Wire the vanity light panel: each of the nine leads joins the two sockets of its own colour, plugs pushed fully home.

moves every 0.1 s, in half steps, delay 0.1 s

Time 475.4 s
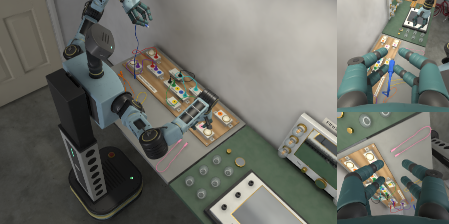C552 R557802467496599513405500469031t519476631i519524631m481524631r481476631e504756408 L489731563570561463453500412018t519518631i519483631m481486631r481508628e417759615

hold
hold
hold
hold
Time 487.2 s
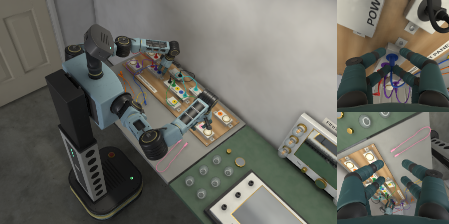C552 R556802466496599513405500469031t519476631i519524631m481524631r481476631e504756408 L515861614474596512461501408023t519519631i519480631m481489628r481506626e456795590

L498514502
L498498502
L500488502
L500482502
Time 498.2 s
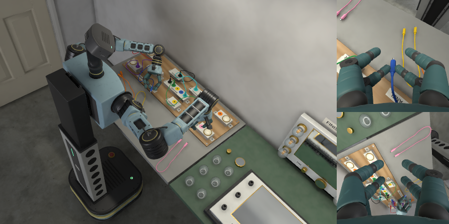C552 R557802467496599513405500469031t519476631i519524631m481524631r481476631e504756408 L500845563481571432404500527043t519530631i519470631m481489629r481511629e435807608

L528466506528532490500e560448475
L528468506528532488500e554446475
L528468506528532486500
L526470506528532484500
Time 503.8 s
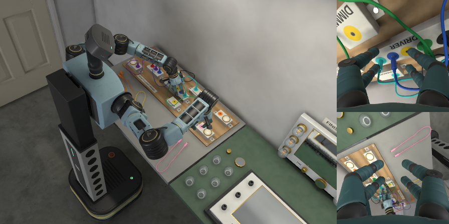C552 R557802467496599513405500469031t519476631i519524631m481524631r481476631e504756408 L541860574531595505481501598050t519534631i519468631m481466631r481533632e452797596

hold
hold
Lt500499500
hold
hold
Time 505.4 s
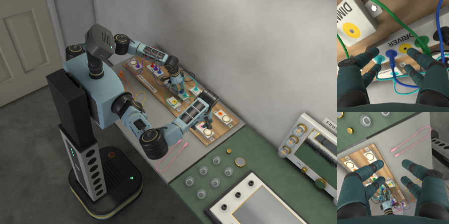C552 R557802467496599513405500469031t519476631i519524631m481524631r481476631e504756408 L541858575529596505481500598049t518533631i519468631m481471631r481529631e453796595

Lm500517495r500483495
Lm500515496r500486496
Lm500513497r500487497
Lm500512497r500488497
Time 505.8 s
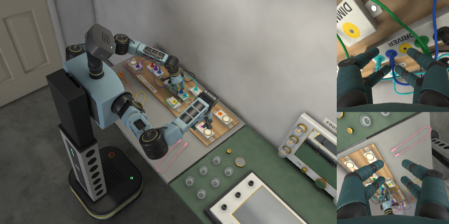C552 R557802467496599513405500469031t519476631i519524631m481524631r481476631e504756408 L541858575529596505481500598049t518533631i519468631m481490627r481510627e453796595

Lm500513495r500488496
Lm500513494r500487495
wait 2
L496504498m500514494
L496506496
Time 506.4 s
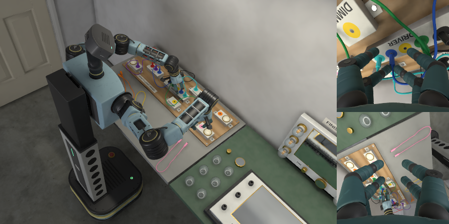C552 R557802467496599513405500469031t519476631i519524631m481524631r481476631e504756408 L541858575529596505481500598049t519533631i519468631m481491628r481508628e453796595

L496512496
L496520496
L498526498
L498530500
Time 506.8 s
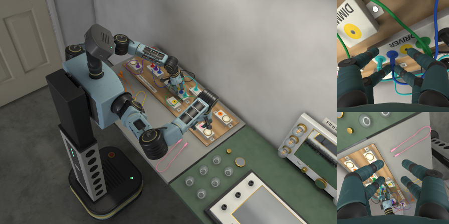C552 R556801467496599513405500469031t519476631i519524631m481524631r481476631e504756408 L541859574530595506481500598049t518533631i519468631m481491628r481508628e453797595

L498532502
L498530502
L496530502
L496528502
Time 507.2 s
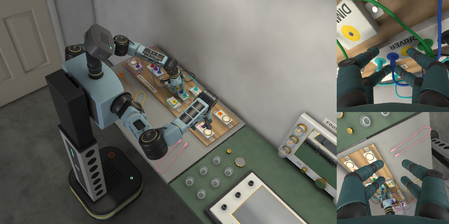C552 R556801467496599513405500469031t519476631i519524631m481524631r481476631e504756408 L542861574530595506481500598049t518533631i519468631m481492628r481509627e453798594

hold
hold
L496514502
L496500502e504490496
L496488502
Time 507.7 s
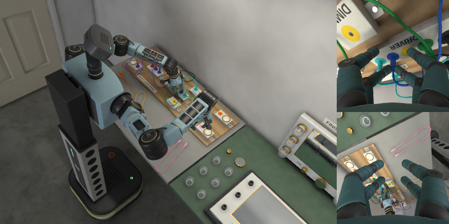C552 R556802467496599513405500469031t519476631i519524631m481524631r481476631e504756408 L541861574531595506481500598049t518533631i519468631m481492627r481509627e453798594

L496482500
L494484500
L494486498
hold
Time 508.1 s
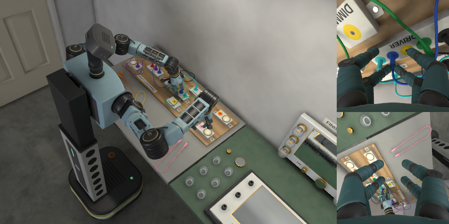C552 R557802467495599513405500469031t519476631i519524631m481524631r481476631e504756408 L541859574528596505481500598049t518533631i519468631m481491629r481509629e453796595

Lm500514493
hold
hold
L496488500
L496484500
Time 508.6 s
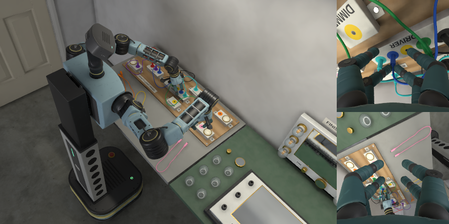C552 R557802467496599513405500469031t519476631i519524631m481524631r481476631e503756408 L541859574528596505481500598049t518533631i519468631m481492629r481509629e453796595

L496478500
L496474500
L496470498m500512494r500487494
L496468498
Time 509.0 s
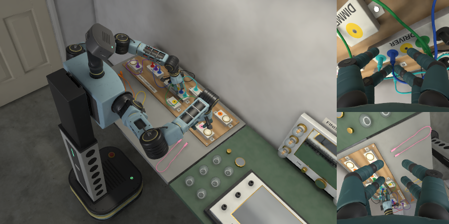C552 R557802467495599513405500469031t519476631i519524631m481524631r481476631e503756408 L541857574528596505481500598049t518533631i519468631m481493629r481509629e453795595

L496474498
hold
L498498502
hold
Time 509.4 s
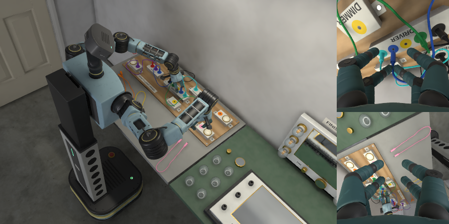C552 R556801467496599513405500469031t519476631i519524631m481524631r481476631e503755408 L541853574529596505481500598049t518533631i519468631m481494628r481508629e453793595

hold
hold
hold
hold
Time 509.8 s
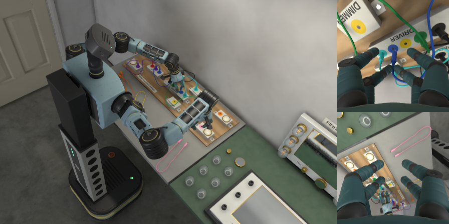C552 R557802467496599513405500469031t519476631i519524631m481524631r481476631e504756408 L541853574529596505481500598049t518533631i519468631m481494628r481508629e453793595

hold
L500500498
L500502496
L502504496
L502508494
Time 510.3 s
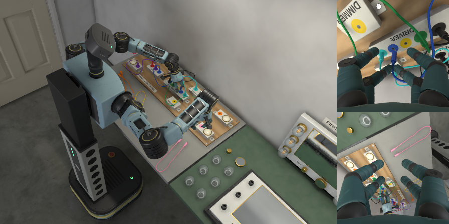C552 R557802467496599513405500469031t519476631i519524631m481524631r481476631e504756408 L542853574529596505481500598049t518533631i519468631m481494628r481508629e453793595

L502508496
L500508498
hold
L498502500
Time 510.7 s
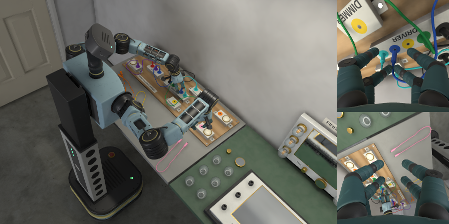C552 R557802467496599513405500469031t519476631i519524631m481524631r481476631e504756408 L542855573529596505481500598049t518533631i519468631m481494628r481508629e454794594

hold
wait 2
L496502500
hold
L494504502
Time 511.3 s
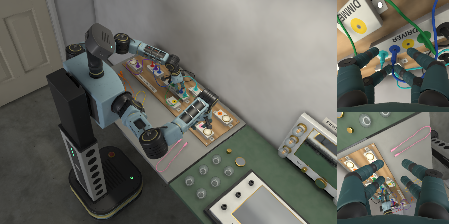C552 R557802467496599513405500469031t519476631i519524631m481524631r481476631e504756408 L542855573529596505481500598049t518533631i519468631m481494628r481508629e454794594

L494504502
L494504504
L494504504
L492506504
